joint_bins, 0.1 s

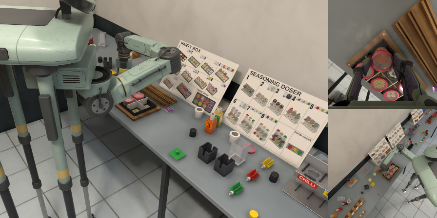R joints -26 104 -91 105 -77 86 44, 318 479 75, 0 0 -100, 100 -6 0, 57. Torso joints 616. Base. Camera 371 -909 819, 11 83 -55, 99 -8 7

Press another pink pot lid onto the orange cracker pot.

129 128 128 129 127 127 127 84 128 128 128 128
